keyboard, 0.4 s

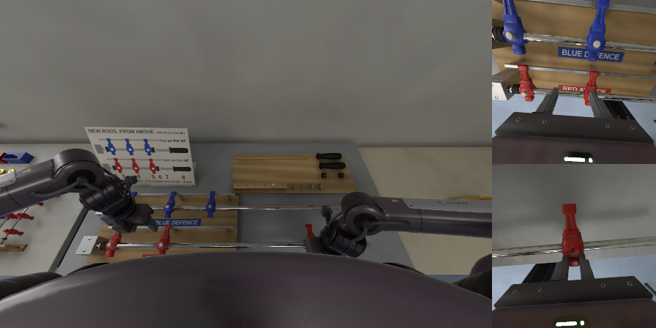R 228 629 68, 0 100 -4, 100 0 1, 19. L -331 568 133, 0 99 -14, 100 0 0, 60. Base. Head 0 56. Camera 712, 0 83 56, 100 0 0

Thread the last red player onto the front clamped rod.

R> a94 r1 x8 L> a1
